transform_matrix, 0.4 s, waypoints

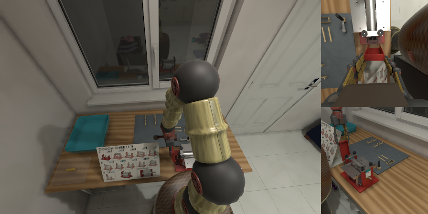R 357 -81 237, -8 -6 -99, -92 38 5, 60. Base. Camera 47 154 1094, 60 -31 -74, -46 -89 0
matrix: -0.378 -0.922 -0.084 0.357 -0.921 0.384 -0.064 -0.081 0.091 0.053 -0.994 0.237; gripper: 0.060
base: 0.000 0.000 0.000

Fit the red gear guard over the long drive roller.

matrix: -0.377 -0.921 -0.102 0.358 -0.919 0.386 -0.086 -0.097 0.118 0.061 -0.991 0.185; gripper: 0.052
